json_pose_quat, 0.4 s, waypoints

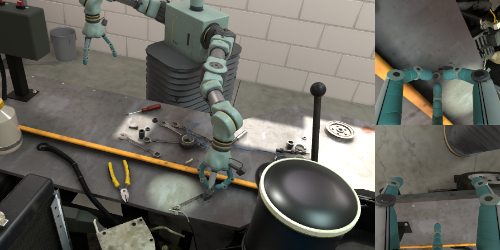R 507 -106 122, 0 0 -100, 0 100 0, 142, tips 0 -82 147, 71 41 147, -71 41 147. L 553 701 -5, 23 14 -96, 82 51 27, 22, tips 0 20 132, 17 -10 132, -16 -9 132. Camera 1146 1161 796, -56 -57 -60, -75 65 9
{"right": {"position": [0.507, -0.106, 0.122], "rotation": [0.001, -0.001, -1.000, 0.001], "gripper": 0.142, "thumb": [0.000, -0.082, 0.147], "index": [0.071, 0.041, 0.147], "middle": [-0.071, 0.041, 0.147]}, "left": {"position": [0.553, 0.701, -0.005], "rotation": [0.067, 0.480, 0.867, 0.117], "gripper": 0.022, "thumb": [0.000, 0.020, 0.132], "index": [0.017, -0.010, 0.132], "middle": [-0.016, -0.009, 0.132]}}

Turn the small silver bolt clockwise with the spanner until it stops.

{"right": {"position": [0.507, -0.107, 0.122]}, "left": {"position": [0.610, 0.694, 0.004], "rotation": [0.173, 0.591, 0.757, 0.221], "gripper": 0.024, "thumb": [0.000, 0.019, 0.132], "index": [0.018, -0.010, 0.133], "middle": [-0.017, -0.010, 0.132]}}
